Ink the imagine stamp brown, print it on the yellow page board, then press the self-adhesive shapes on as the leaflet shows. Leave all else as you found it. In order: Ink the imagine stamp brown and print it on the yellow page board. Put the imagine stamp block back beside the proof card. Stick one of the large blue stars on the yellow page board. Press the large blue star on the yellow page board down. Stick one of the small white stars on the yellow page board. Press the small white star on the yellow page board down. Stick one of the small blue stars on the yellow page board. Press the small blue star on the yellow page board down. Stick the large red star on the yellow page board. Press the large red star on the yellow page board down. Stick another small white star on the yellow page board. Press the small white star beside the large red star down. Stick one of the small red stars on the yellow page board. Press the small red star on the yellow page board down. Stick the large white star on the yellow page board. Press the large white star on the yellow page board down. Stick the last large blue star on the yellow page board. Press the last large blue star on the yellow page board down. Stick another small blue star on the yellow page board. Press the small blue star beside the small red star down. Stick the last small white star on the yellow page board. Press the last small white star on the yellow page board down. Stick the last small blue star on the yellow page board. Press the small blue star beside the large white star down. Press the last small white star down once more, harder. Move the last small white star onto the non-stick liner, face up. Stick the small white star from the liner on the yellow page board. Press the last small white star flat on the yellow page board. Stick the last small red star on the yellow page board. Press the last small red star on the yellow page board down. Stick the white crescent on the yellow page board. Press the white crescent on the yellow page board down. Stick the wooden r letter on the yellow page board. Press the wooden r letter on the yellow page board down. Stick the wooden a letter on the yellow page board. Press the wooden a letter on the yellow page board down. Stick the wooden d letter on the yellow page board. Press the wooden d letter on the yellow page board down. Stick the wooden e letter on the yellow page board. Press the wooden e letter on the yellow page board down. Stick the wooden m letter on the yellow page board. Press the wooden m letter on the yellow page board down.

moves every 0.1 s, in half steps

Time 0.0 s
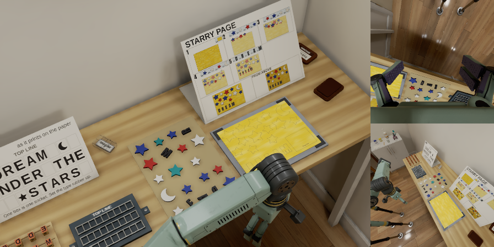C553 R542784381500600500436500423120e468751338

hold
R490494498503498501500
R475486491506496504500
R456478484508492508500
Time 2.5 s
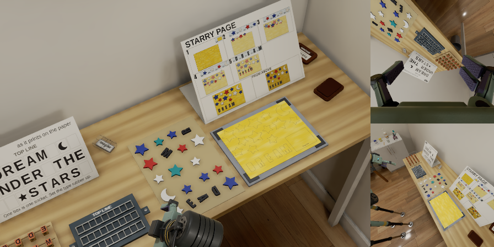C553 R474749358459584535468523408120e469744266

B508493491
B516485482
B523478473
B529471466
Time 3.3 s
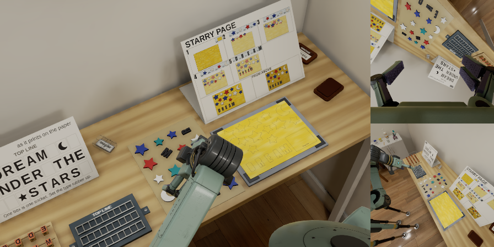C553 R492749408466584542452523415120e470744318

B539460453
B536463457
B534466460
B530471465
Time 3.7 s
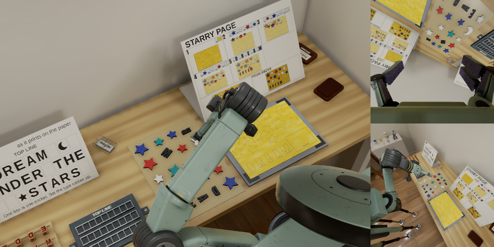C553 R511749442472584546441523422120e477744356

B524477472
B516484481
B508492490
hold
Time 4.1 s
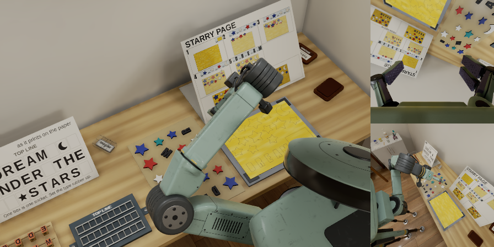C553 R521749457475584547437523426120e482744373

hold
hold
hold
hold
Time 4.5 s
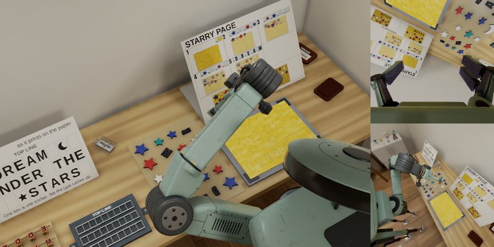C553 R521749457475584548437523426120e482744373

hold
R482508503499494498472
R461520506498488496500
R438530509499482492500
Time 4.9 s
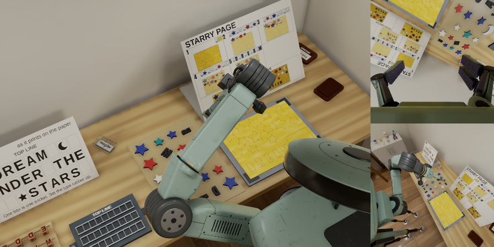C553 R517751458474585546440523423117e481746372

R424536510498478490500
R414542512498472490500
R409544515498470490500
R404548514497468488500
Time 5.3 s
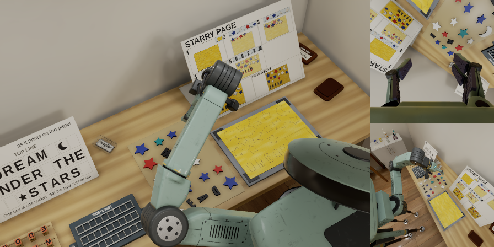C553 R499760461473588539459526413092e479752368

R404548514497466488500
R406548514495466489500
R410548514495466489500
R411550516497466488500e499502503
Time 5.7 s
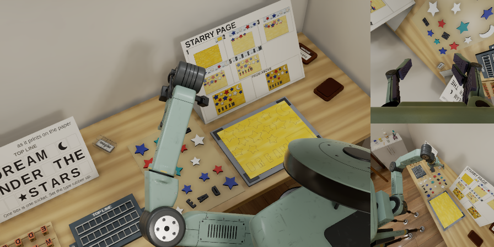C553 R476772464473592528488526404092e477757368

R414548517497466488500e503490503
R417546513497464488500e501494513
R423544513497464488500
R426544516497466488500
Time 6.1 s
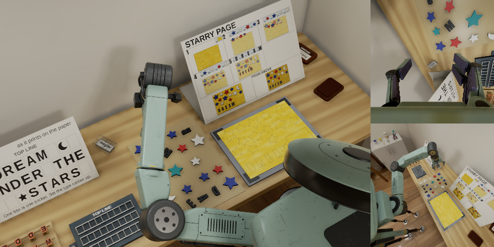C553 R460781467476595520513523404092e477757371

R428544515497466488500
R435542515497466488500
R435542515497464488500
R439542515497466488500
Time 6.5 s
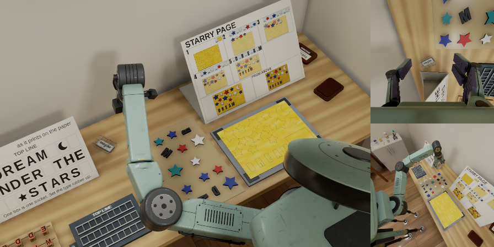C553 R443792470483598510543517411092e476760380

R443540515497466488500
R447538514498466490500
R450540515497466488500
R455538512497466488500
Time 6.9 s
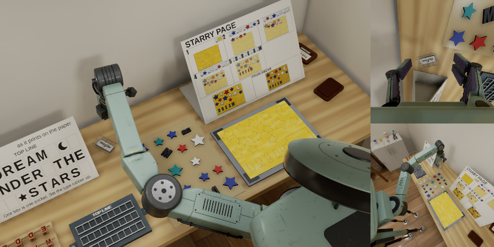C553 R432801473491600504565509425092e476764391

R460536513498466490500
R464532513498470490500
R471528512496474491500
R480520509498480494500
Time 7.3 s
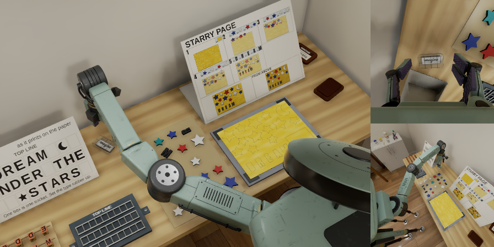C553 R425808476499600500581501441092e478767404

R488512507499486498500
R493506503500492500500
R499502503500498500500
hold
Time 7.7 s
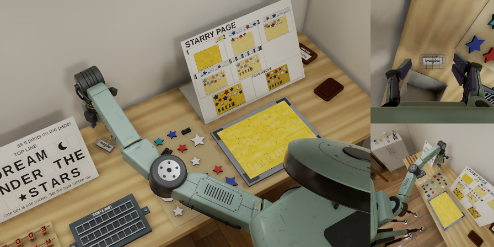C553 R423809476500600500583500445092e479768408

hold
R497510493
R494522485500498500500
R490530482
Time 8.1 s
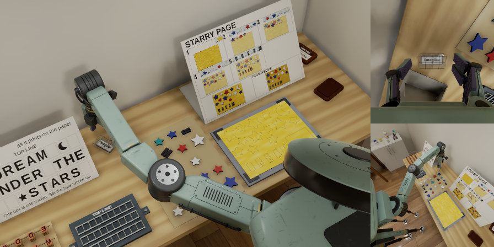C553 R423812474500600500584500445092e478769405

R492530486
R494530490
R494526490
R495520493
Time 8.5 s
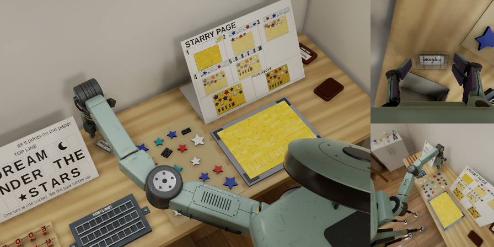C553 R421819472500600500584500445092e476772402

R498514496
hold
hold
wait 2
R500500500500500500474
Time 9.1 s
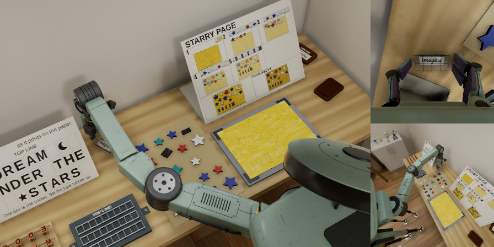C553 R421820472500600500584500445092e476773401

hold
hold
hold
hold
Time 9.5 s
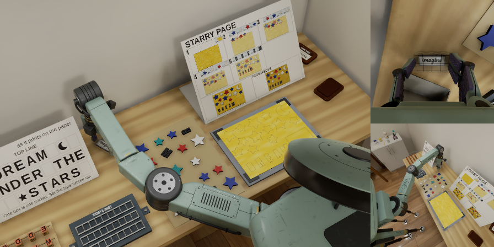C553 R421820472500600500584500445077e476773401

hold
hold
hold
R500498500
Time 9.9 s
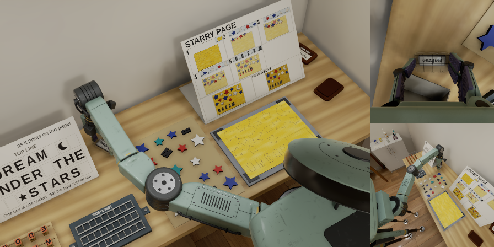C553 R421820472500600500584500445075e476773401

R502488504
R508474510
R527468513
R548470510500498500500
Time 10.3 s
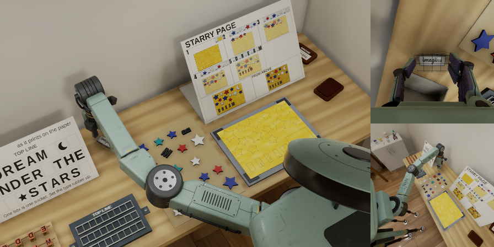C553 R423815473500600500584500446075e476771402

R573470498500492500500
R589468484500488500500
R596470475501484497500e495472426
R596478470500482496500e500468433
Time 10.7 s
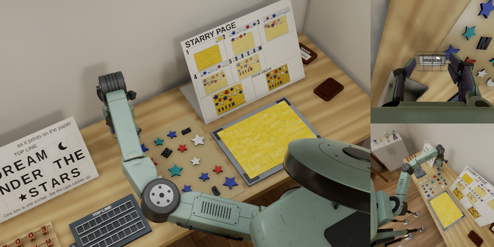C553 R442809471498600501588502453075e474767388

R599484472498480496500
R602488474499480498500
R602488479499480498500
R603490483498478496500
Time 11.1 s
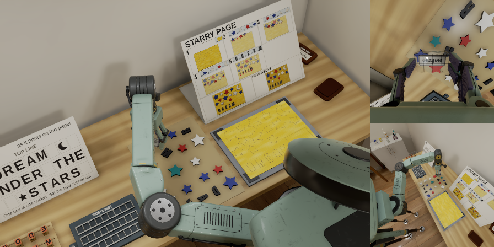C553 R461806465498600501594502465075e475762376

R603492491498478496500
R605494497499478498500
R606494503499478498500
R604494510501478497500e505484517
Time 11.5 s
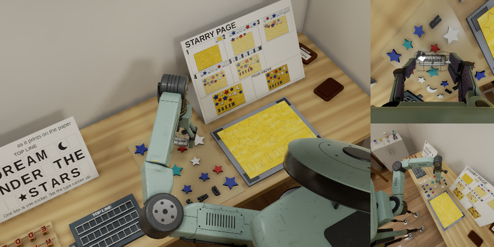C553 R486804464499600500598501483075e476758375

R605496517501478497500e501496532
R604498519499478498500e503492542
R603498524499480498500
R600498527499482498500
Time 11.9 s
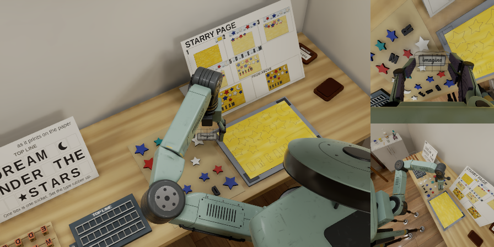C553 R506804467499600500600501497075e478754384

R601498534501482497500
R597500535502482499500e518490573
R594500538502482499500e516510584
R595500540499482498500e518518590
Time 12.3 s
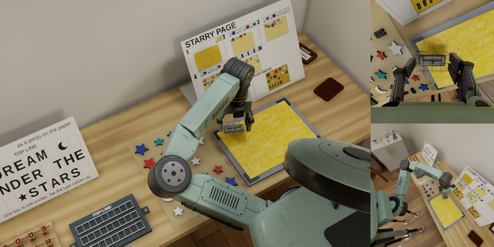C553 R531804475499600500599501513075e482752400

R597500544499484498500e531502589
R596502547502484499500e540492585
R594500547503484501500e541512591
R592502548502486499500e547514591
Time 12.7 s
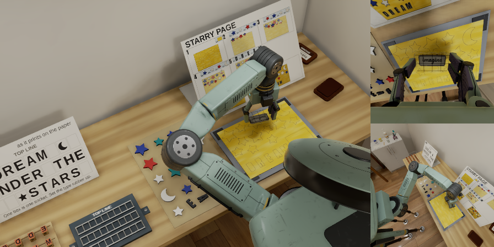C553 R551804485499600500597501525075e490753420

R591504551499486498500e556500583
R589502552502486499500e563490573
R590502553503486501500e569492571
R588504554502488499500
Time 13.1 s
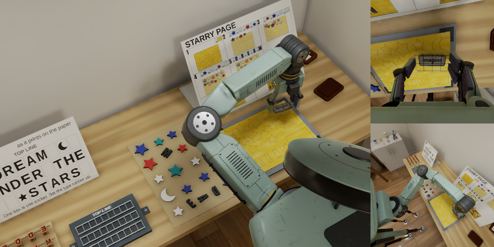C553 R572805496499600499593501536075e504752437

R589504556502488499500
R586504555502488499500
R586504555502490499500
R588508559502490499500
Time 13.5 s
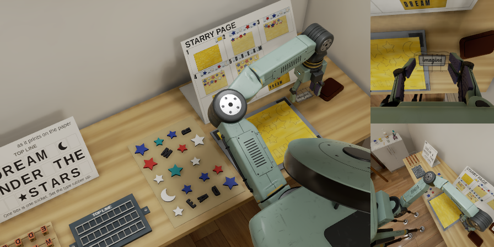C553 R589805506499600499590501543075e522753451

R588510559502490499500
R586510559502492499500
R574510553502494499500
R560510544504496498500
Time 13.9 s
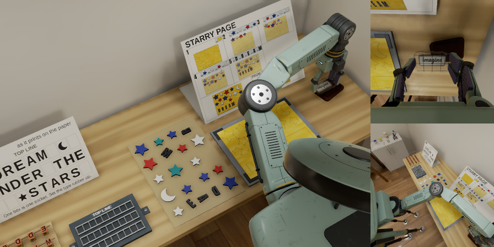C553 R610808520499600498587501549075e543756460

R542510532
R527508523502498499500
R512504512
hold
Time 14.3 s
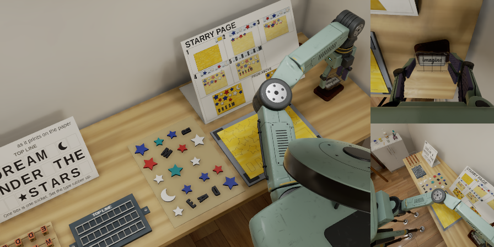C553 R617810525500600499586500551075e552758462

hold
hold
hold
R496512510
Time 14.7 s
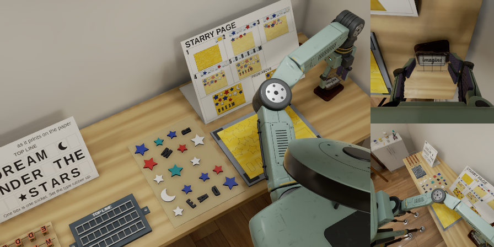C553 R616809525500600500586500551075e552758462

R493522520
R495528515
R500526504
R500520500
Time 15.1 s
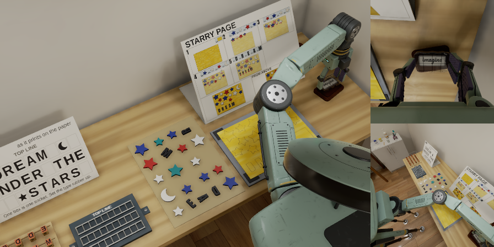C553 R616814528500600499586500551075e553761463

R498514501
R498508501
hold
hold
R498502501
